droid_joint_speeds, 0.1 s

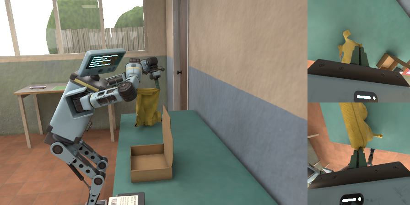R joints 133 25 -66 102 114 -101 69, 421 -46 322, -4 26 -96, 27 -93 -27, 3. L joints 131 10 -67 66 -92 101 -109, 604 20 310, 17 -23 -96, 22 -94 26, 3. Torso joints 365. Base. Camera 400 -1762 693, 9 96 -27, 99 -10 -3

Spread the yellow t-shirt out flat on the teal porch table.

[0.20, -0.04, 0.17, -0.20, 0.20, -0.14, 0.11, 1.00, 0.22, -0.10, 0.15, -0.21, 0.07, 0.00, -0.16, 1.00, 0.001, 0.000, 0.000, 0.00]
